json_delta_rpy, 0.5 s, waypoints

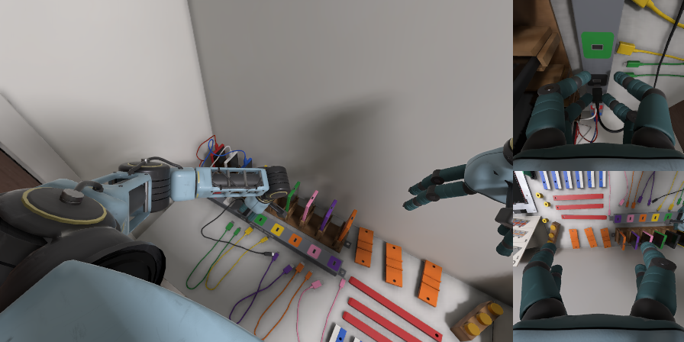R 453 -110 427, 0 0 -100, 0 100 0, 112, tips 19 -66 131, 19 66 131, -19 66 131, -19 -66 131. L 440 300 68, -3 39 -92, -100 -4 2, 30, tips 19 28 131, 19 -18 131, -19 -16 131, -19 13 131. Base. Camera 117 44 773, 52 36 -78, 57 -82 0

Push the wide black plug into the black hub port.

{"right": {"position": {"x": -0.2, "y": -0.2, "z": -0.1}, "rotation": {"roll": -0.1, "pitch": 0.0, "yaw": 0.0}}, "left": {"position": {"x": 2.3, "y": -3.3, "z": -6.0}, "rotation": {"roll": 0.7, "pitch": -0.1, "yaw": -1.5}, "thumb": {"thumb_x": 0.0, "thumb_y": -0.5, "thumb_z": 0.2}, "index": {"index_x": 0.0, "index_y": -0.1, "index_z": -0.1}, "middle": {"middle_x": -1.0, "middle_y": 10.9, "middle_z": -3.9}, "ring": {"ring_x": 0.0, "ring_y": -10.0, "ring_z": -3.7}}, "base": {"forward": 0.0, "left": -0.3, "turn_left": 0.0}}
